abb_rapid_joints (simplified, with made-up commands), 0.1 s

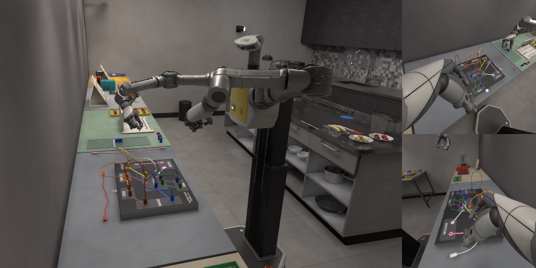R joints 72 53 -70 71 139 -77 -34, 631 -196 227, -58 22 -79, 35 94 0, 15, tips 16 29 122, 18 72 123, 7 47 80, -11 44 71. L joints 94 108 -88 117 139 -61 20, 465 371 403, -42 -54 -73, -90 29 31, 14, tips 16 -29 122, 18 -72 124, 7 -47 80, -11 -43 71. Torso joints 846. Base. Camera 841 1479 759, -31 -90 -32, -95 31 4
T_ROB_R: MoveAbsJ [71.9,53.4,-69.7,71.2,139.1,-76.7,-33.9], v10, fine, tool0;
T_ROB_R: g_MoveTo 14.7;
T_ROB_R: Set_thumb [16.1,28.9,122.2];
T_ROB_R: Set_index [17.6,72.4,123.3];
T_ROB_R: Set_middle [7.0,47.2,79.9];
T_ROB_R: Set_ring [-11.1,43.6,71.2];
T_ROB_L: MoveAbsJ [94.1,108.1,-87.8,117.4,138.8,-60.7,19.7], v10, fine, tool0;
T_ROB_L: g_MoveTo 14.1;
T_ROB_L: Set_thumb [16.2,-29.2,122.1];
T_ROB_L: Set_index [17.6,-72.4,123.6];
T_ROB_L: Set_middle [7.1,-46.5,79.7];
T_ROB_L: Set_ring [-10.8,-43.1,71.4];
Set_torso [846.5];
Set_base [0.0,0.0,0.0];

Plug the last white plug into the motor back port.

T_ROB_R: MoveAbsJ [68.7,50.0,-69.6,61.9,137.5,-80.1,-40.8], v400, fine, tool0;
T_ROB_R: g_MoveTo 15.0;
T_ROB_R: Set_thumb [15.6,28.8,121.8];
T_ROB_R: Set_index [17.3,72.2,123.1];
T_ROB_R: Set_middle [6.9,46.8,79.8];
T_ROB_R: Set_ring [-11.1,43.6,70.6];
T_ROB_L: MoveAbsJ [94.0,108.1,-87.9,117.4,138.8,-60.6,19.6], v40, fine, tool0;
T_ROB_L: Set_thumb [16.0,-29.4,122.1];
T_ROB_L: Set_index [17.3,-72.2,123.6];
T_ROB_L: Set_middle [7.1,-46.6,79.8];
T_ROB_L: Set_ring [-10.8,-43.1,71.5];
Set_torso [847.3];
